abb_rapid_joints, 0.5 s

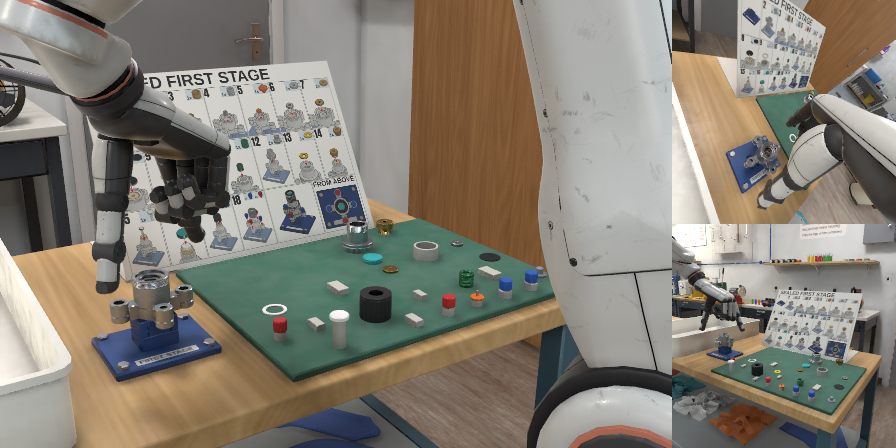R joints -18 9 105 -62 74 76, 612 44 125, 1 0 -100, 50 -87 0, 97, tips 21 -16 175, 22 143 178, 9 62 105, -14 57 94, -31 55 85. Torso joints 448. Base. Camera -97 340 406, 75 -57 -32, -61 -79 0
MoveAbsJ [-17.6,9.4,105.2,-62.1,74.1,75.9], vmax, fine, tool0;
g_MoveTo 97.2;
Set_thumb [21.2,-16.0,175.1];
Set_index [21.6,142.8,178.0];
Set_middle [8.7,62.3,105.4];
Set_ring [-14.2,56.9,94.2];
Set_little [-30.6,55.0,84.5];
Set_torso [447.8];
Set_base [0.0,0.0,0.0];

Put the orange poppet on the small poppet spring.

MoveAbsJ [-9.5,2.1,114.4,-60.5,66.3,73.6], vmax, fine, tool0;
g_MoveTo 65.0;
Set_thumb [21.5,10.6,176.4];
Set_index [21.7,125.9,178.0];
Set_middle [8.7,62.3,105.3];
Set_ring [-14.3,56.9,94.1];
Set_little [-31.0,54.9,84.5];
Set_base [-0.1,-0.2,0.0];
